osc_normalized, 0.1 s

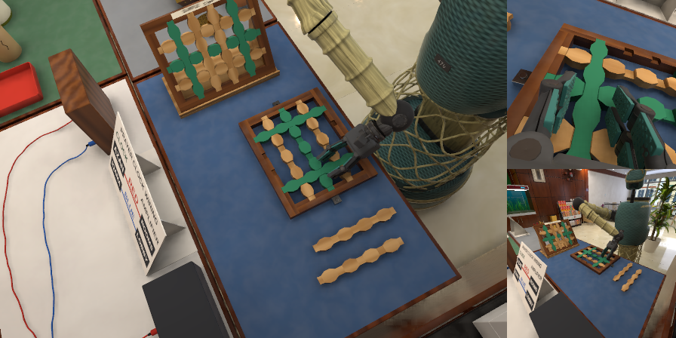R 631 79 41, 82 -4 -57, -5 -100 0, 50. Camera 978 395 1036, -13 -39 -91, -88 47 -7

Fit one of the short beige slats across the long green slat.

[-0.001, 0.027, 0.063, 0.000, 0.000, 0.000, 0.11]
